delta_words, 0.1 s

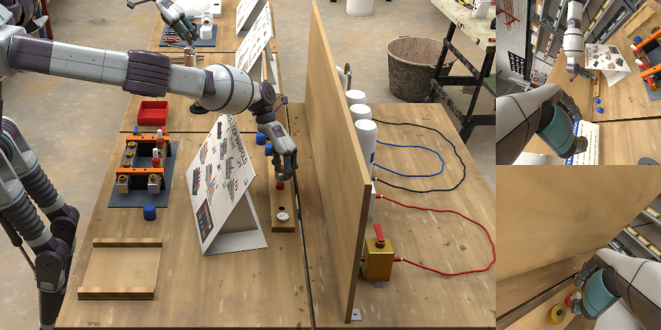R 119 1098 1585, 0 100 0, 52 0 -86, 27, tips 21 35 153, 30 83 155, 6 81 154. L -218 845 2076, 44 89 14, -55 15 82, 36, tips 21 -30 153, 30 -86 154, 6 -86 154. Base. Camera 1185, 0 56 83, 100 -1 0

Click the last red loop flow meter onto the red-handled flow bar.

R left 1 down 11 near 1 tipaway 0 close 5t500500499i500499500m500499500 L right 0 open 1t500500500i500499500m500499500 B500500500
